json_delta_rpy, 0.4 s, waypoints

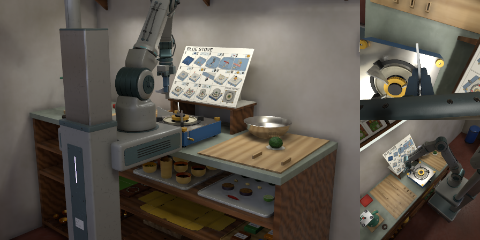R 503 262 202, 0 -2 -100, 94 35 -1, 4. Base. Camera -896 -1044 508, 73 64 -23, 66 -75 0

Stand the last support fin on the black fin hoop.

{"arm": {"position": {"x": 10.8, "y": -149.8, "z": 2.8}, "rotation": {"roll": 1.4, "pitch": 0.2, "yaw": 19.9}, "grip": 0.00}}
